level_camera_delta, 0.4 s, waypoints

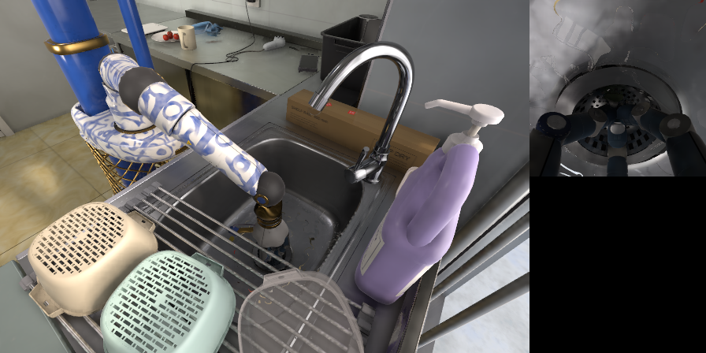R 31 638 345, 7 100 -6, 46 2 89, 2, tips 0 -9 145, 7 3 145, -8 4 145. Base. Camera 1234, 1 70 71, 100 -2 0

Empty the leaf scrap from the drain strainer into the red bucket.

R500479500500500500498t500505498i493497497m507496496 B500500500
